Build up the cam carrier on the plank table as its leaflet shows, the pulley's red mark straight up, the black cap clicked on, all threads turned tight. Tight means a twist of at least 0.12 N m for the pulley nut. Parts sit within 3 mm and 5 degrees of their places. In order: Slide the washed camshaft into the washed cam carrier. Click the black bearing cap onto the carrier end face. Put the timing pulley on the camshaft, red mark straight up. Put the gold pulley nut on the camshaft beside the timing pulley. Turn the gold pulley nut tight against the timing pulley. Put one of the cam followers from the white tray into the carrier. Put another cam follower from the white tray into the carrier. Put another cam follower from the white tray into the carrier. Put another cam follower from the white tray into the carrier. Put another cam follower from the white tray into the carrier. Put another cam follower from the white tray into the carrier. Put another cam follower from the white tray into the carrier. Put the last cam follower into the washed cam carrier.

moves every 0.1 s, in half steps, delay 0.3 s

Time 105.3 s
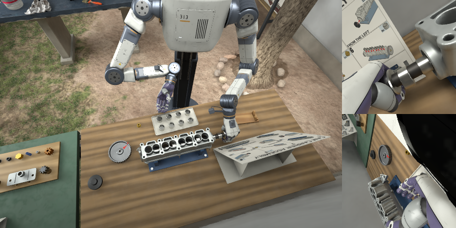C561 R491693373512489401443581484063t515507624i521586625m504586625r488587622l472589609e425672409 L575724339494598484469514594000t517457620i520446622m505465607r491470574l481467568e616687441

R446508451515544439500t500501500i500498500m500498500r500497500
R446496454513546438500t501507499i500494499m500496499
R447488460512550436500t501519496i500488498m500492499
R450488465510552435500t500505500i500498500m500499500
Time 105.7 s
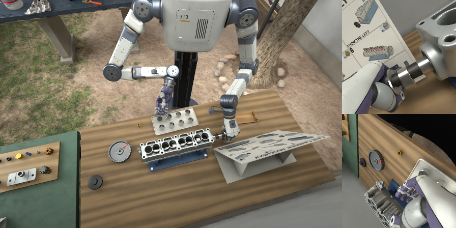C561 R485696367493494400462593497037t515521624i521573625m504574625r488574621l473575609e421674417 L575724339493598484469513594000t517457620i520446622m505465606r491470574l481467568e616687441

R452486468508554436500t499492501i500505501m500502501
R456486471507554439500
R463484474506556440500e489492502
R465484474506558440500
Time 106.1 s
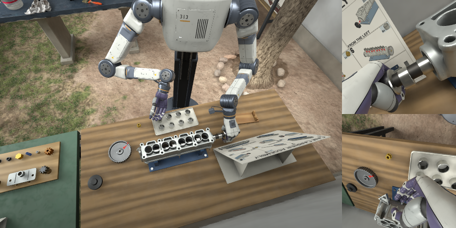C561 R474696358462512408506599511017t516534622i521565624m504569624r488573622l473575609e417672421 L575724339493598483469514594000t517457620i520446622m505465606r491470574l481467568e616687441

R471484476504558441500
R474486476504558441500
R476486477502558442500
R480486475502558442500
